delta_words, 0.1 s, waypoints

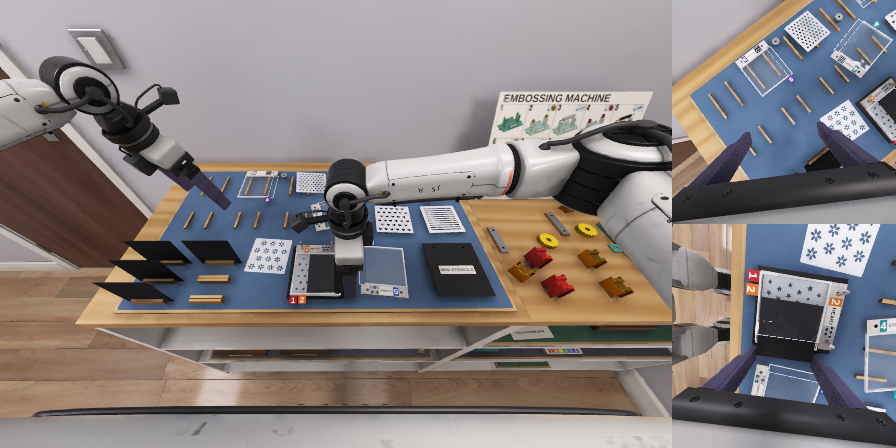R 32 474 253, 6 100 0, 0 0 100, 99. L -313 364 399, 13 97 22, 87 -1 -50, 120. Base. Head 0 50. Camera 1353, 0 77 64, 100 0 0

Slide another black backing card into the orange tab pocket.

R right 0 tipleft 1 open 11 L tipaway 0 E501500
